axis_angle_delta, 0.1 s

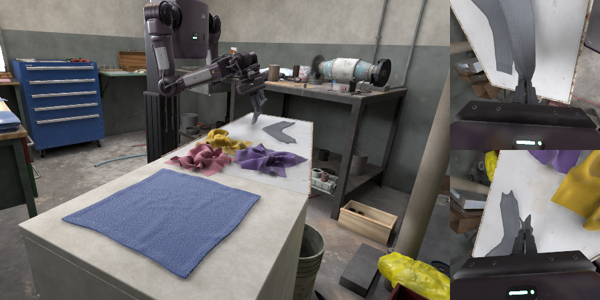R 524 -148 926, 38 10 -92, -68 -64 -36, 3. L 439 147 925, 38 10 -92, -91 20 -36, 4. Base. Camera 910 -1280 1160, -40 85 -34, 90 44 4

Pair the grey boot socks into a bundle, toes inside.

right position: 2.0 -0.4 0.7; rotation: 0.19 -0.96 -0.20 2.5; gripper: 0.4
left position: 2.3 -0.4 0.7; rotation: 0.36 -0.91 -0.23 2.2; gripper: 0.4
base: 0.0 0.0 0.0
